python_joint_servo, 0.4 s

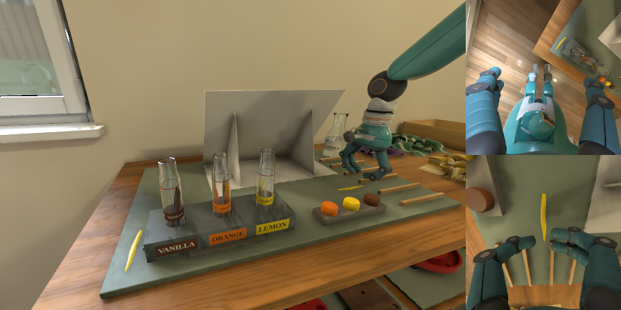R joints 69 111 -109 91 117 -44 9, 244 -649 52, 2 0 -100, 88 -48 2, 21, tips 0 -19 129, 12 18 131, -12 19 131. L joints 122 32 -67 71 -69 107 -19, 439 -22 428, 1 0 -100, 0 -100 0, 126, tips 0 75 145, 12 -74 147, -12 -74 147. Torso joints 480. Base. Head -46 21. Camera 173 -67 293, 65 -67 -36, -72 -70 0
right.servo_j([1.210, 1.945, -1.910, 1.595, 2.034, -0.759, 0.160])
right.gripper.move(0.021)
right.move_thumb(0.000, -0.019, 0.129)
right.move_index(0.012, 0.018, 0.131)
right.move_middle(-0.012, 0.019, 0.131)
left.servo_j([2.121, 0.558, -1.169, 1.247, -1.205, 1.872, -0.330])
left.gripper.move(0.126)
left.move_thumb(0.000, 0.075, 0.145)
left.move_index(0.012, -0.074, 0.147)
left.move_middle(-0.012, -0.074, 0.147)
torso.move(0.480)
base.move(0.000, 0.000, 0.000)
head.move(-0.799, 0.368)

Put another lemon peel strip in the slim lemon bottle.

right.servo_j([1.151, 1.860, -1.940, 1.547, 2.084, -0.665, 0.161])
right.move_thumb(0.000, -0.020, 0.130)
right.move_middle(-0.012, 0.018, 0.131)
left.servo_j([2.121, 0.559, -1.169, 1.248, -1.204, 1.872, -0.329])
head.move(-0.797, 0.366)
